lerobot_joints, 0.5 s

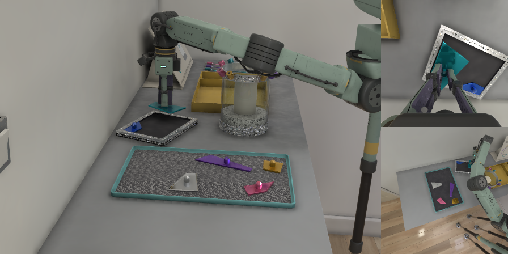R joints -14 111 94 72 69 93 -42, 781 -239 78, 0 0 -100, 27 96 0, 13. Torso joints 605. Base. Camera 1052 1534 661, -18 -92 -35, -98 19 2
{"j1.pos": -13.8, "j2.pos": 111.1, "j3.pos": 93.7, "j4.pos": 71.6, "j5.pos": 68.9, "j6.pos": 93.4, "j7.pos": -42.0, "grip.pos": 11, "t1.pos": 604.5, "forward.pos": 0.0, "left.pos": 0.0, "turn_left.pos": 0.0}

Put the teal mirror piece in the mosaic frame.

{"j1.pos": -13.8, "j2.pos": 110.1, "j3.pos": 94.4, "j4.pos": 72.6, "j5.pos": 69.6, "j6.pos": 92.1, "j7.pos": -42.6, "grip.pos": 0, "t1.pos": 604.5, "forward.pos": 0.1, "left.pos": -0.1, "turn_left.pos": 0.0}
